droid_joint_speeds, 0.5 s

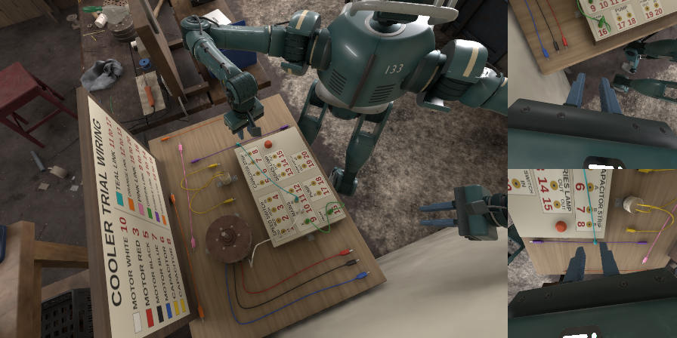R joints 115 67 -99 125 104 -100 -3, 349 -283 965, -1 -8 -100, 87 -49 4, 25. L joints 99 75 -86 109 118 -78 -44, 420 263 980, 9 -51 -85, -98 -19 0, 25. Torso joints 306. Base. Camera 698 -46 1598, -35 -23 -91, -40 91 -8

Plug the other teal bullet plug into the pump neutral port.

[-0.41, 0.35, -0.26, 0.09, -0.59, 0.15, -0.38, 0.77, 0.00, 0.00, 0.00, 0.00, 0.00, 0.00, 0.00, 0.77, 0.000, 0.000, 0.000, 0.000]
